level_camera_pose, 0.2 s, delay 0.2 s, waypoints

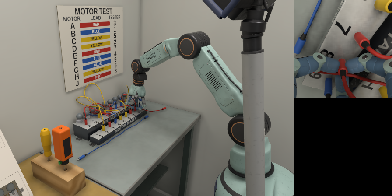R -50 541 1188, -10 99 6, -84 -12 53, 6, tips 0 -13 133, 10 6 133, -8 3 129. Base. Camera 587, 1 37 93, 100 -3 0
R488635547490599506416488553006t500500500i500500500m500500500 B500500500

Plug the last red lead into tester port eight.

R488627547490599506415488551000t500516489i480488482m517492488
